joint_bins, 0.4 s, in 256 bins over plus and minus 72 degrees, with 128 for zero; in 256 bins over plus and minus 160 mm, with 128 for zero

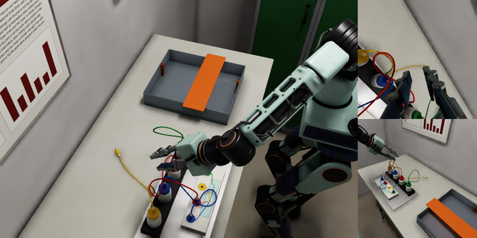R joints -81 44 -24 81 -39 50 19, 471 497 235, 73 -11 -67, 62 -30 72, 28. Torso joints 380. Base. Camera 218 1066 1105, 22 -63 -74, -94 -33 0

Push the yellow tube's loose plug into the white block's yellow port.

152 134 142 115 129 134 68 51 128 128 128 128
